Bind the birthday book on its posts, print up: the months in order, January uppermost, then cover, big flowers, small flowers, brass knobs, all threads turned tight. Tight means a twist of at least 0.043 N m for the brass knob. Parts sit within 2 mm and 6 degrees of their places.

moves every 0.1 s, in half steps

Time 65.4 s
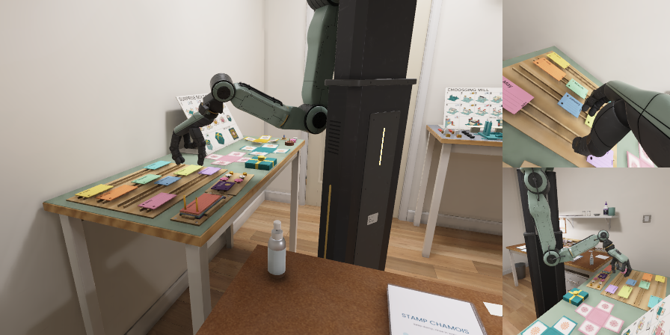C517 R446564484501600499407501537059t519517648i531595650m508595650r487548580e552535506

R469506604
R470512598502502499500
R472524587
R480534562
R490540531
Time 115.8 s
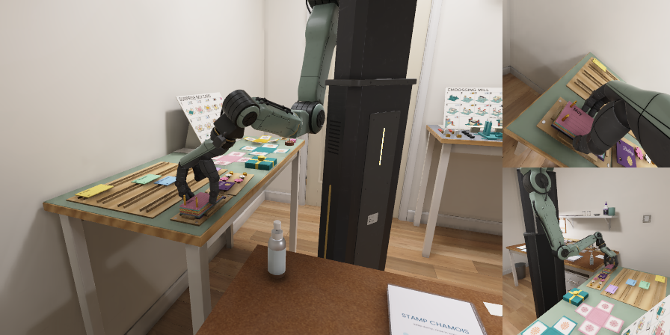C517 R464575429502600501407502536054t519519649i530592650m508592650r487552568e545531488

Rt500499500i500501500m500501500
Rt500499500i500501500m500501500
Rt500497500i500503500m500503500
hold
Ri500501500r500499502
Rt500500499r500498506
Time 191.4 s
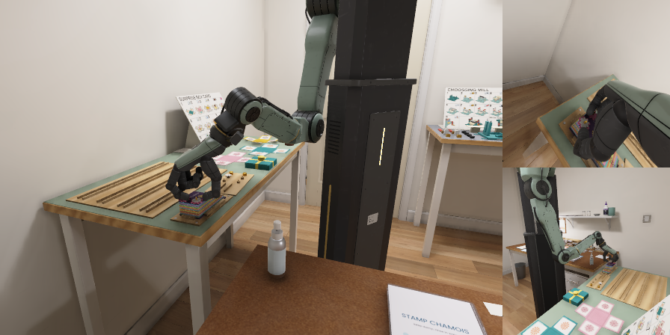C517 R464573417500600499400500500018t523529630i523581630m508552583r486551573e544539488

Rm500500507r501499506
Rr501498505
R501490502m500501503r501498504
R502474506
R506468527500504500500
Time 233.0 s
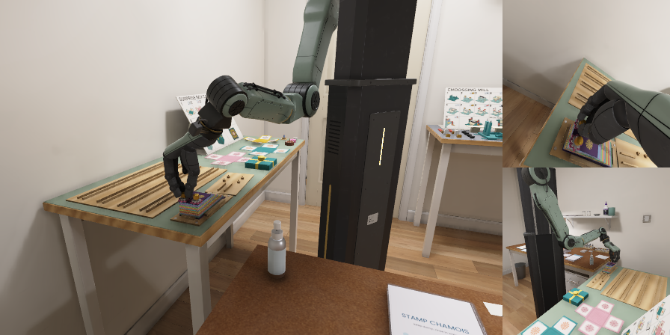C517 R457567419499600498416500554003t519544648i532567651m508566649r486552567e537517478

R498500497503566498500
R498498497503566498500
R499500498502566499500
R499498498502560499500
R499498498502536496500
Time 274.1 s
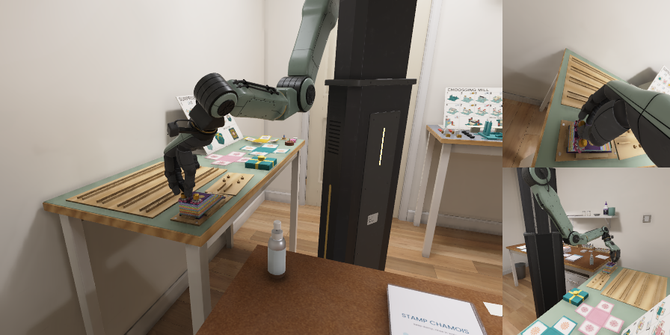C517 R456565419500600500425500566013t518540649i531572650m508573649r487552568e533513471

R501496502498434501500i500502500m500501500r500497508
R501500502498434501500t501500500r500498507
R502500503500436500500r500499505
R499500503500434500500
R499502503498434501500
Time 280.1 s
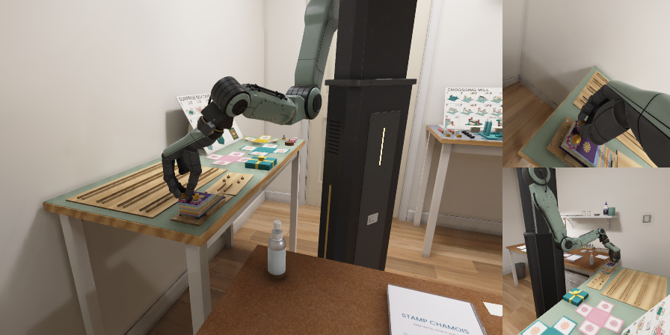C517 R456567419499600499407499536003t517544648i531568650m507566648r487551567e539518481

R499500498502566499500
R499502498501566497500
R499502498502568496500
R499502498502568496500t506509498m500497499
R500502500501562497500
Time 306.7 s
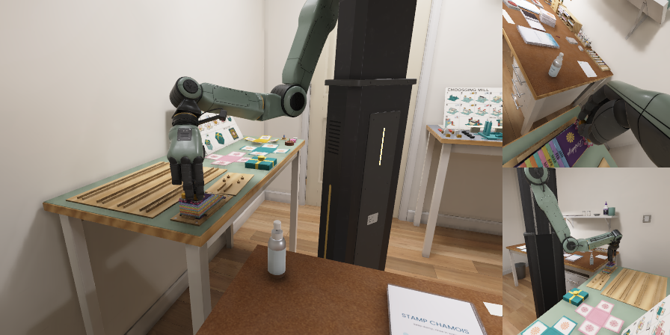C517 R464567416500600500504500400004t519544648i531569650m508565649r487549571e529518490

R503500501499570503500r500501497
R503500501501568502500
R502500499500564500500
R501500497498562501500r500501498
R502500499499560503500
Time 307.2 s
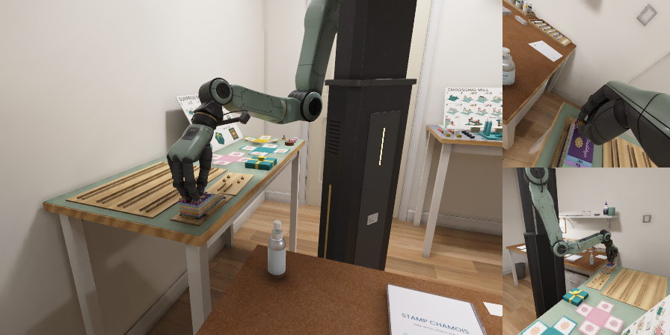C517 R465567416501600500444500417004t519544648i531569650m508565649r487550568e543522496

R502500499501558502500
R501500497501558502500m500498499r500502499
R501500497501558502500
R501500497501558502500
R501500497500560500500
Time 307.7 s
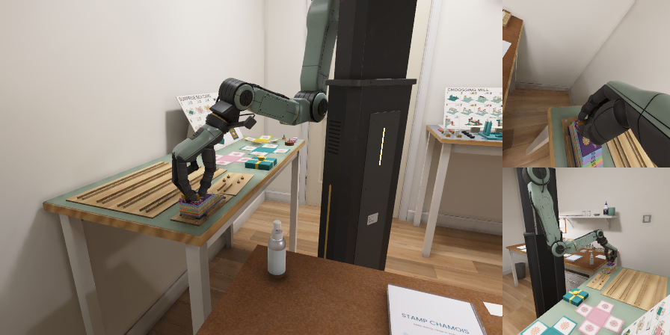C517 R465567416500600500409500460004t519544648i531569650m508565649r487552567e548523496

R501500497500560500500
R498500497501562502500
R498500497503566501500
R498500497502568499500
R498500497502570499500
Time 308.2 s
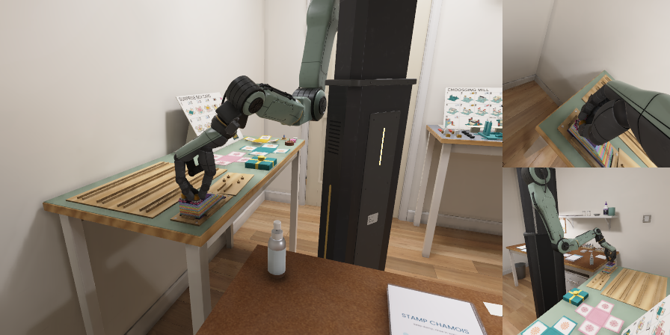C517 R465567416500600499402500521004t519544648i531569650m508565649r487552567e545521487

R498500497503570501500
R498500497503570501500
R499500498502552499500
R499500498502522499500
hold
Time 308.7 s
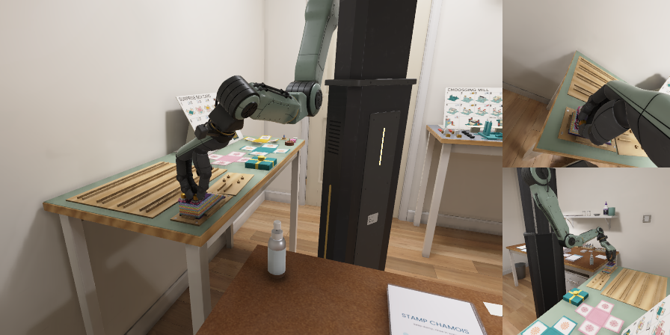C517 R465567416499600499420500560003t519544648i531569650m508565649r487552567e538515474

hold
hold
Rt502506499i499497499m500499500
R499500498500496500500t500501500i500499500m500499500
R499500498500488500500t500499500i500501500m500501500
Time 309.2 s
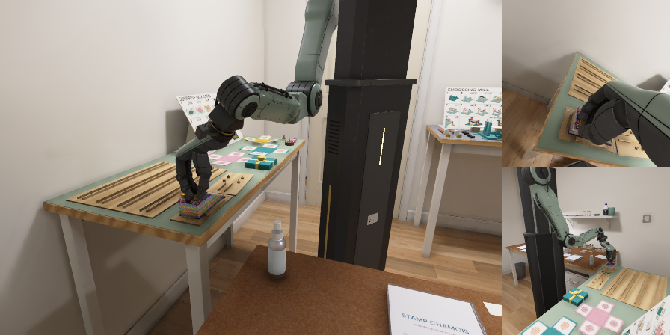C517 R465567416500600500419500558005t518543648i531569650m508565649r487552567e538516474

R500500500500480500500
R500496500500460500500t500499500i500501500m500502500
R500492500500440500500i500501500m500502500
R500488500500432500500t500497500i500503500m500504500
R501490502500432500500t500498500i500502500
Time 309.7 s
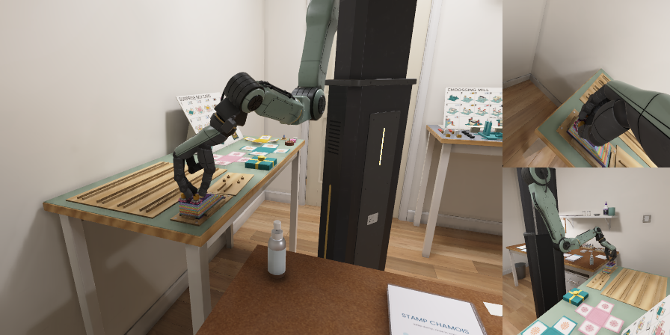C517 R465565416500600500402500520009t518541648i531571650m507568649r487552567e543520484

R499494503500432500500m500504500r500499503
R499498503498434501500t501499500i500501500m500504500r500497507
R499500503498436501500r500497509
R499502503500440500500m501502501r500498508
R499502503500442500500r500499506
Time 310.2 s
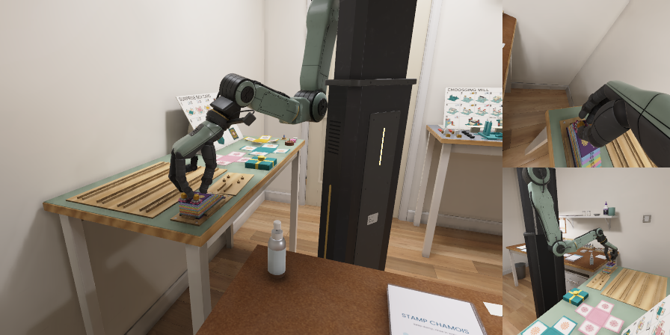C517 R465565416500600501411500454015t519539648i531573650m508573650r487549577e547523495

R498500501498442501500
R500500500500442500500
R501502502500442500500r500500501
R499502503499442498500
R498500501499440498500
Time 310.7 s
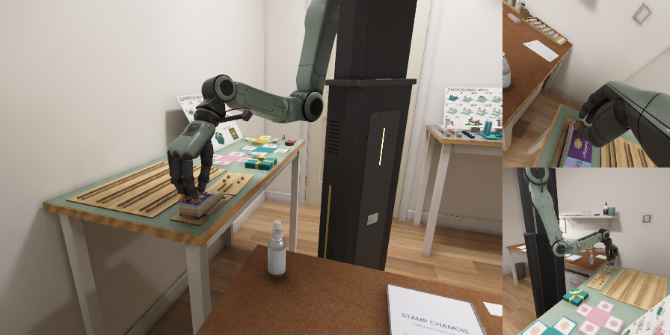C517 R465565416499600500445500416015t519539648i531573650m508573650r487548580e544523497

R497500499500440500500
R498500501502436499500
R498500501502432499500
R498500501500432500500
R498500501502432499500
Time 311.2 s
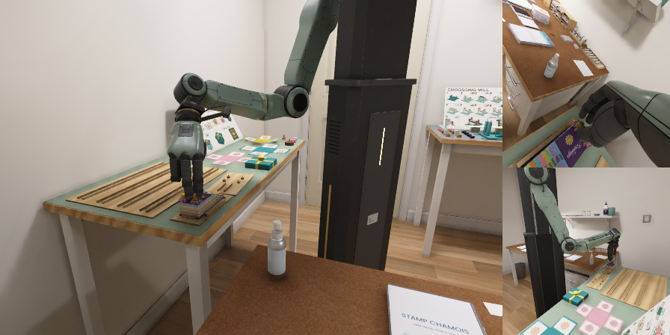C517 R464565416499600500511500401015t519539648i531573650m508573650r487548580e531519491

R498500501502430499500
R497500499502430499500
R499500498502432499500
R499500498502432499500
R500500500502430499500
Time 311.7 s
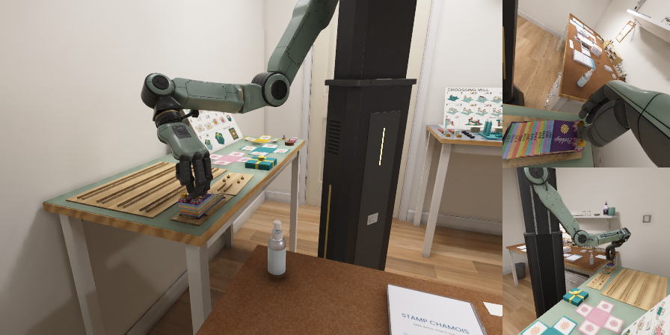C517 R464565416499600499565500424015t519539648i531573650m508573650r487548580e514508481

R500498500502430499500
R499500498502432499500
R501506497502432499500
R502510499501432502500
R502510499501430502500
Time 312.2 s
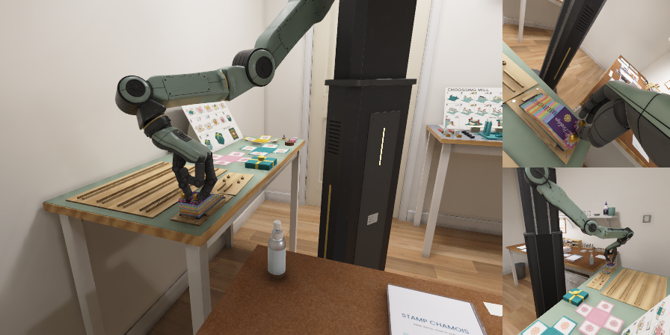C517 R464567416500600499599500488015t519539648i531573650m508573650r487548580e501493466

R500506500500450500500
R499500498500478500500
R500500500
hold
Rt500499501m500499500
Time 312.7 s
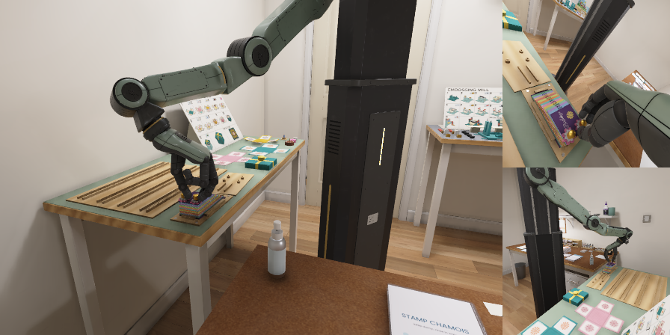C517 R464567416500600499600500505015t519539648i531573650m508573650r487548580e498486461

R500500500501502502500t500502501i500496500m500495500
R500502500500506500500t500504500i500495500m500494500
R500500500500508500500t501506500i500495500m500494500
R500500500500512500500t500506500i500494500m500494500
R500500500500528500500t500501500i499498500m500498499
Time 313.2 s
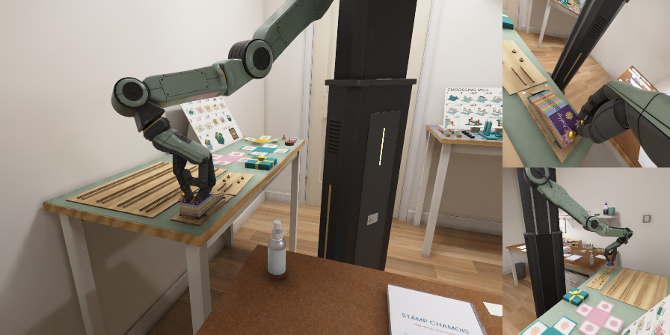C517 R464567415500600500600500496006t519543650i532569651m509567651r487548580e499488462

R499500503500552500500t501505498i499497499m499497498r500500499
R499502503500566500500t501509496i498496497m499496497r500500496
R499500503498570501500t502511496i499495497m499495497
R501500502497570499500t501510497i499495498r500500496
R503500501497570499500t501509497r500500497
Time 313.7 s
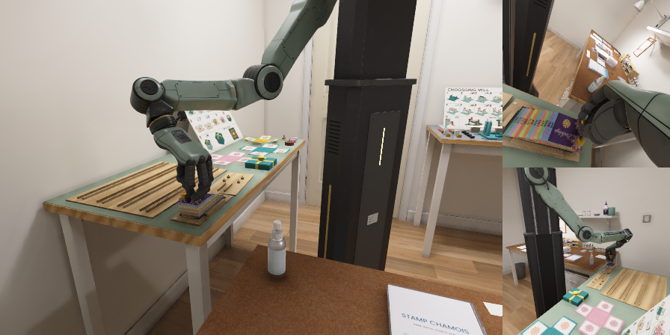C517 R464567416500600500578500437004t519544648i531569650m508566649r487548575e508503476

R501500502500568500500r500500497
R501500502500568500500i499494498m500497499r500500497
R501500502498570501500r500501497
R503500501498570501500
R502498499498568501500t502508498r500501497
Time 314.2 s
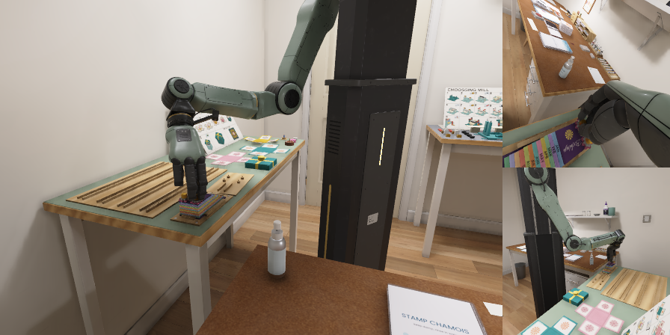C517 R464567416500600500528500404004t519544648i531569650m508566649r487549571e524515488

R502500499500568500500
R502500499500568500500
R502500499498568501500r500501498
R502500499498568501500
R502498499500564500500
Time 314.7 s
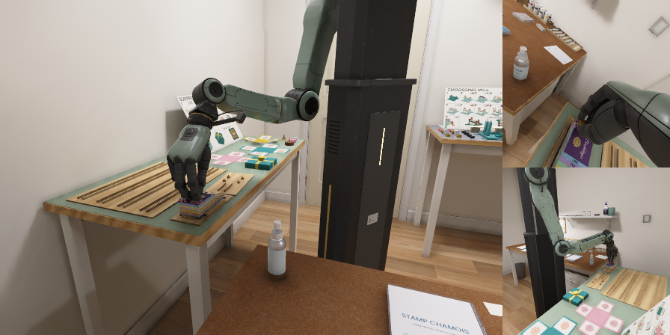C517 R464567416500600500464500407004t519544648i531568650m508566649r487550568e540522495

R502500499500560500500
R502500499501558502500
R502500499501558502500r500501500
R501500497500558500500
R501500497500556500500
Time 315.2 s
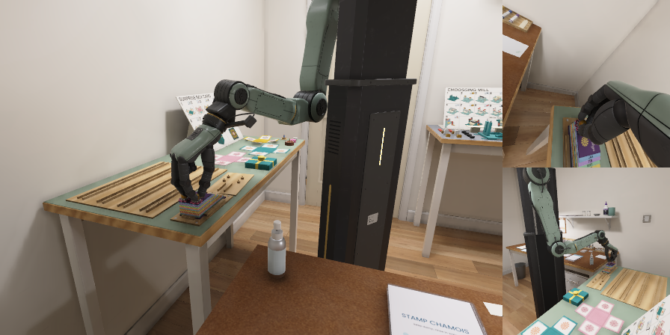C517 R465567416500600499416500446004t519544648i531568650m508566649r487551567e548523497

R501500497501558502500
R501500497502560499500
R501500497502562499500
R501500497502564499500
R501500497502568499500
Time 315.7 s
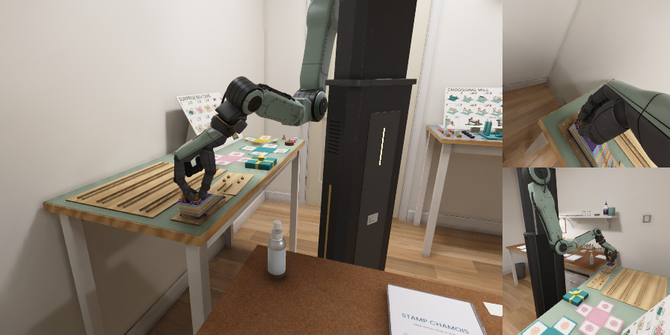C517 R465567416500600499400500496004t519544648i531568650m508566649r487551567e546522490

R501500497502570499500
R499500496502570499500
R498500497502570499500
R499500498503560498500
R500500500503534498500
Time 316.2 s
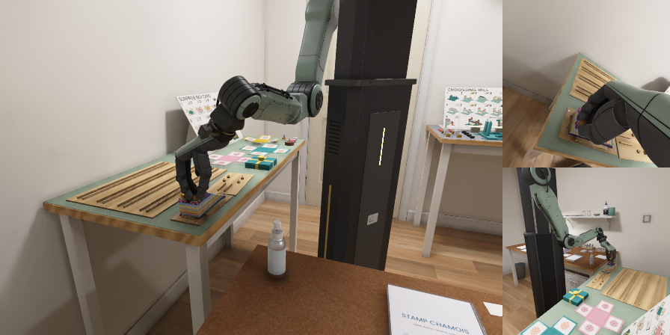C517 R465567415499600499419500559004t518544648i531568650m508566649r487551567e539516475

hold
R500500500502502499500
hold
hold
R499502498502498499500t502506498i499496499m500499500
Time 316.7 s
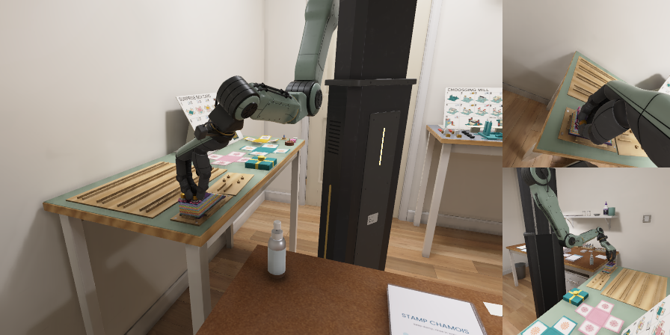C517 R465567416499600500420499560004t518544648i531568650m508566649r487551567e538515473

R500502500502494499500t500501500i500499500
R503502501502488499500t500499500i500501500m500501500
R500500500499480498500
R499496498499460498500t500499500i500501500m500502500
R501492502500442500500i500501500
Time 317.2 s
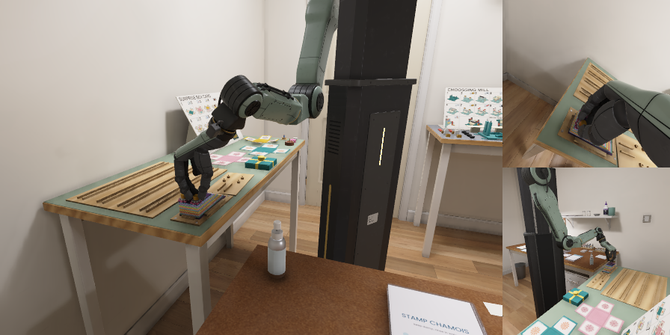C517 R465567415500600500408500539008t518541649i531569650m508568650r487551567e540518478

R501488502501432502500t500497500i500504500m500504500
R501488502500430500500i500503500
R499494503500434500500t501498500m500504500r500499503
R499500503500436500500m500503500r500498507
R499502503500436500500i499501500r500497508
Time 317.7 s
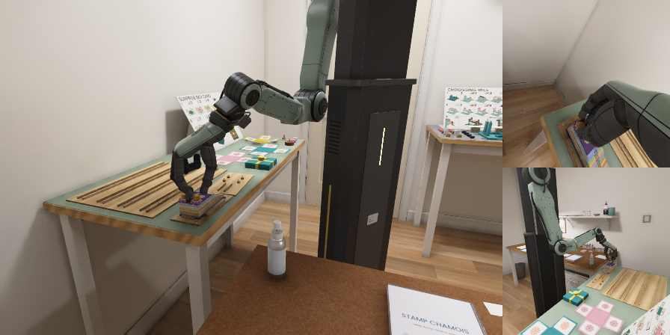C517 R465565416500600501402500481014t519539649i531572650m508572650r487550570e547522492

R499500503497438499500r500498508
R501500502497440499500r500499505
R501500502500442500500r500500503
R499502503500444500500r500500502
R498502501500444500500
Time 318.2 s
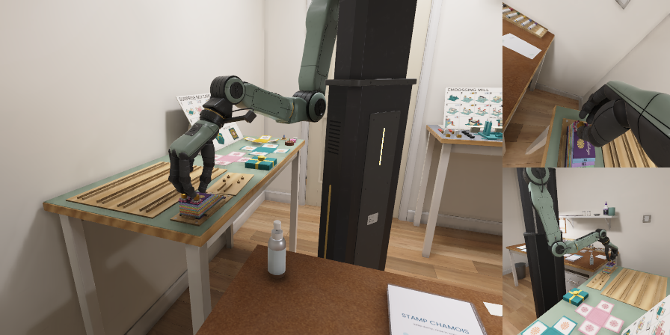C517 R465565416499600500432499427015t519539649i530573650m508573650r487548579e547523497

R498502501500442500500
R498500501499440498500
R498500501501438497500
R498500501502436499500
R498500501500434500500
